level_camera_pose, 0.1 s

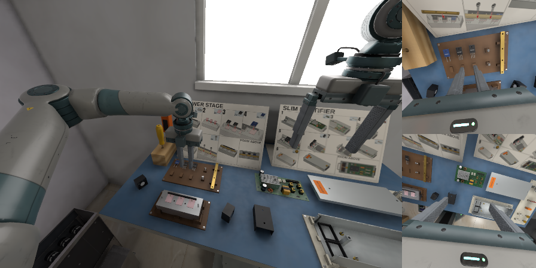R 320 210 285, 0 100 0, 99 0 -15, 128. L -62 407 415, 0 100 -1, 97 -1 -25, 28. Base. Camera 482, 0 53 85, 100 0 0
R580552321500600500599500485128 L485602354500600499597499475028 B500500500

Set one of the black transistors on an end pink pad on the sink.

L482605366500600500597500475030
